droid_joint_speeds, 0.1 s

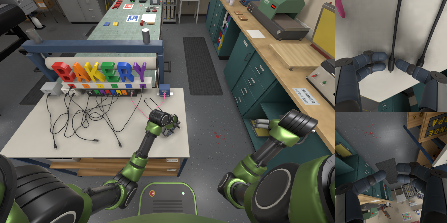R joints 43 7 134 -11 -104 -120, 422 -487 155, 49 12 -86, 11 98 19, 18, tips 0 -18 130, 12 17 130, -12 17 130. L joints -27 4 110 18 -77 160, 465 -24 -2, -4 -4 -100, 63 -77 1, 16, tips 0 16 127, 12 -16 129, -12 -17 130. Torso joints 565. Base. Head 0 55. Camera 103 -2 740, 57 0 -82, 0 -100 0

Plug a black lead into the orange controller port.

[0.00, 0.00, 0.00, 0.00, 0.00, 0.00, 0.86, 0.000, 0.000, 0.000, 0.000, 0.000, 0.000, 0.000, 0.000, 0.000, 0.00, 0.00, 0.00, 0.00, 0.00, 0.00, 0.79, 0.000, 0.010, 0.007, 0.000, -0.009, 0.008, 0.000, 0.000, 0.000, 0.000, 0.000, 0.000, 0.00, 0.00, 0.00]
